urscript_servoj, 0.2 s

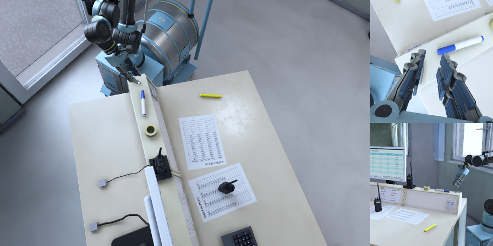R joints -20 -31 100 35 82 -81, 498 242 960, -8 58 -81, 99 15 1, 29. Camera 1008 709 1983, -40 -12 -91, -53 84 12
servoj([-0.3564, -0.5484, 1.7379, 0.6107, 1.4351, -1.4161])
rq_move(193)

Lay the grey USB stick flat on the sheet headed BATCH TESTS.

servoj([-0.3150, -0.5685, 1.7232, 0.6044, 1.5059, -1.4920])
